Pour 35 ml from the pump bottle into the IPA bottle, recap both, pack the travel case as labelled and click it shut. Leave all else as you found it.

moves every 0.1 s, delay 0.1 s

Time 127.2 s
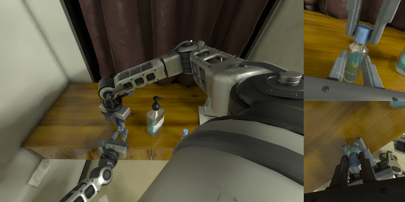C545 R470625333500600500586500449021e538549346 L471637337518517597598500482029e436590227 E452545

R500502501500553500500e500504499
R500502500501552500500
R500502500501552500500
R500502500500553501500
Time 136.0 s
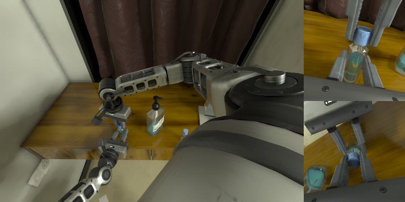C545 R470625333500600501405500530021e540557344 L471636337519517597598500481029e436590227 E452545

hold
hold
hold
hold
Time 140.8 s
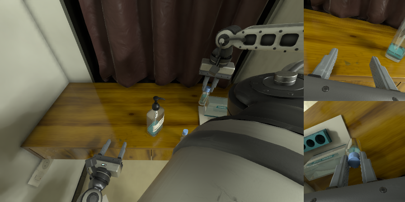C545 R569594357500600501405499532021e609520302 L468634319518517597598500482062e426592209 E452545

R550510480e509496465
R550510480e507497467
R550509481e505498470
R547512482e504501473 L500500500
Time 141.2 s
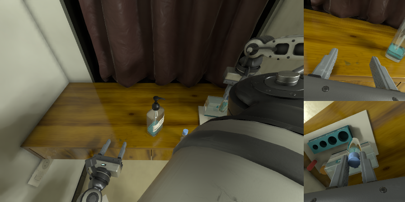C545 R591598349500600500405499532021e613518286 L468633319518517597598500482062e426592209 E452545

R541518484e503505481
R530522488
R516520494
R505514499
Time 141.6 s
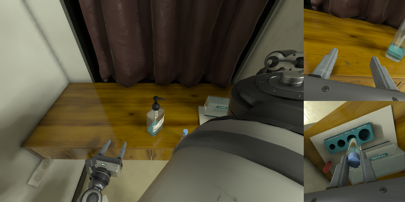C545 R606606343500600500405499532021e614519278 L468634319518517597598500482062e426592209 E452545

hold
R500501500
R500500500
hold
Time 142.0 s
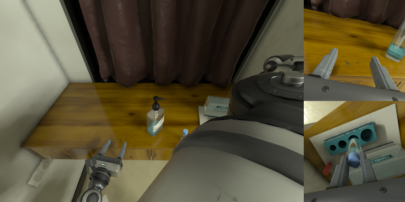C545 R607609343500600501405500532021e614521279 L468634319518517597598500482062e426592209 E452545

hold
hold
hold
hold
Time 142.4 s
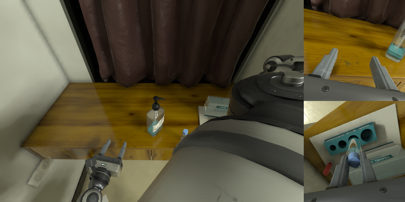C545 R607609343500600501405500532021e614521279 L468634319518517597598500482062e426592209 E452545

hold
hold
hold
hold
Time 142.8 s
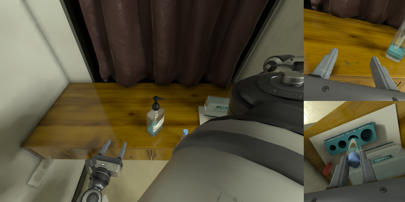C545 R607609343500600501405500532021e614521279 L468634319518517597598500482062e426592209 E452545

R500504500
R501510499
R502515499
R502517500
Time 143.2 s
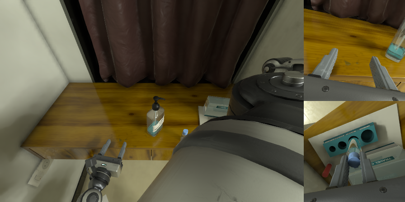C545 R607611342500600500405500532021e614521279 L468634319518517597598500482062e426592209 E452545

R500515500
R500512500
R500513500e500507505
R500515500e500508506
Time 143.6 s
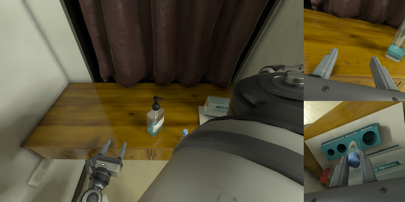C545 R607618342500600501405500532021e614523282 L468634319518517597598500482062e426592209 E452545

R500514500e500508506
R500510500e500506504
hold
hold
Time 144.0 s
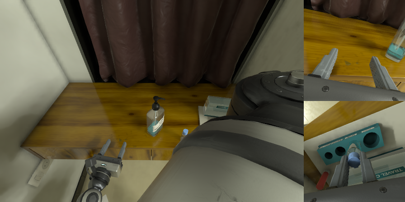C545 R607623343500600501405500532021e614526284 L468633319518517597598500482062e426592209 E452545

hold
hold
hold
hold
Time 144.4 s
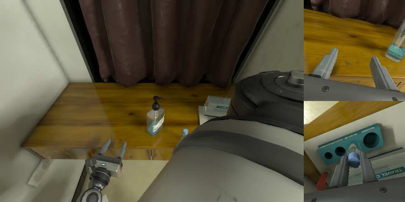C545 R607623343500600501405500532021e614526284 L468633319518517597598500482062e426592209 E452545

hold
hold
hold
hold
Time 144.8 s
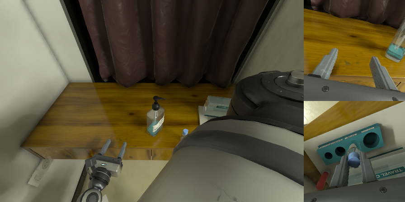C545 R607623343500600501405500532021e614526284 L468633319518517597598500482062e426592209 E452545

R500501500500500500527
hold
hold
hold
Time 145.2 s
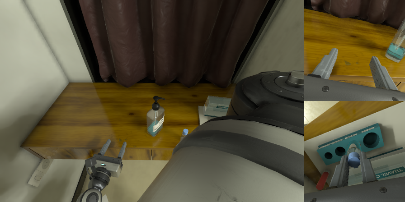C545 R607623343500600501405500532021e614526284 L468633319518517597598500482062e426592209 E452545

hold
hold
R500499500
R500495500
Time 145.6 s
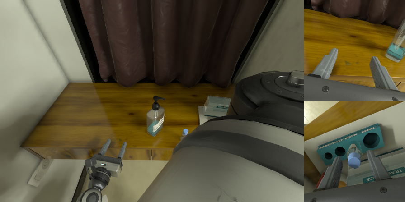C545 R607623342500600501405500532048e614526284 L468633319518517597598500482062e426592209 E452545

R499489499
R491482498
R482477496
R469483493e499490496
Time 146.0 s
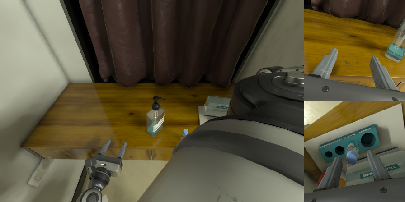C545 R605617342500600501405500532048e614524282 L468633319518517597598500482062e426592209 E452545

R458493490499501500500e499495502
R452498489e499498507
R451500490500501500500e499500511
R451500490e498503515
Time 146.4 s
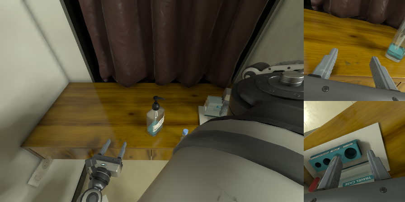C545 R587614338500600500405500533048e614521282 L468633319518517597598500482062e426592209 E452545

R452500489
R452500489
R452500489500501500500
R452500489
